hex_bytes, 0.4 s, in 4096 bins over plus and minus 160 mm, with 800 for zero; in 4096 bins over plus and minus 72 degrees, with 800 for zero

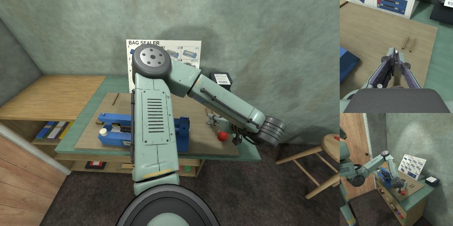R 198 452 395, -30 61 73, 93 0 38, 7. Base. Camera 518, 0 73 69, 100 0 0

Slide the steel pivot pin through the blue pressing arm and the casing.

8957E777483C7818BCFEE800800800
